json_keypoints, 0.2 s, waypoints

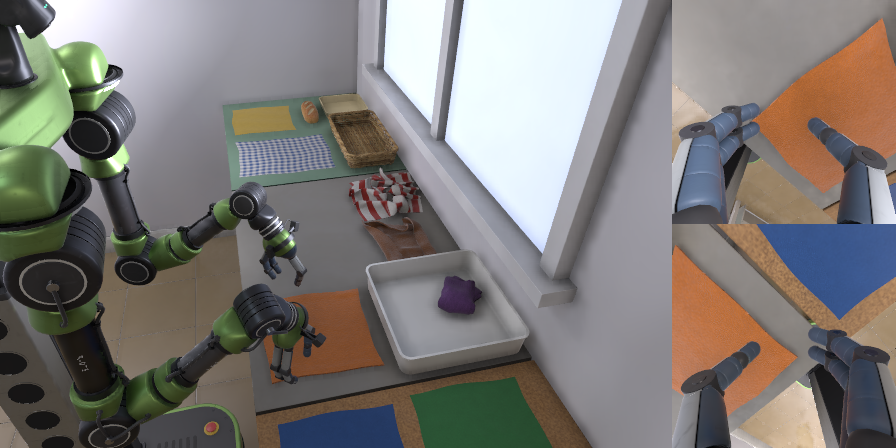R 415 -159 95, 8 -4 -100, -68 -74 -3, 53, tips 0 -35 145, 12 35 146, -12 34 146. L 433 118 94, 9 4 -100, 69 -72 3, 53, tips 0 35 145, 12 -35 147, -12 -35 146. Base. Camera 338 -842 975, 19 78 -60, 97 -24 -1
{"right": {"points": [404.6, -154.1, 214.1, 439.2, -132.5, 95.5, 390.1, -185.9, 93.7], "thumb": [0.0, -35.2, 145.3], "index": [11.5, 34.5, 146.2], "middle": [-11.5, 34.3, 146.5]}, "left": {"points": [422.6, 112.9, 213.0, 458.2, 92.1, 94.6, 407.8, 144.4, 92.5], "thumb": [0.0, 35.2, 145.2], "index": [11.5, -34.6, 146.6], "middle": [-11.5, -34.5, 146.4]}, "base": [0.0, 0.0, 0.000]}

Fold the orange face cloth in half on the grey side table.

{"right": {"points": [375.4, -129.0, 187.1, 406.9, -101.7, 68.8, 354.6, -152.2, 65.6], "thumb": [0.0, -35.3, 145.3], "index": [11.5, 34.7, 146.2], "middle": [-11.5, 34.2, 146.4]}, "left": {"points": [388.9, 116.4, 187.0, 419.5, 88.0, 68.8, 369.8, 141.2, 65.6], "thumb": [0.0, 35.1, 145.4], "index": [11.5, -34.8, 146.6], "middle": [-11.5, -34.2, 146.4]}, "base": [0.1, 0.2, 0.000]}
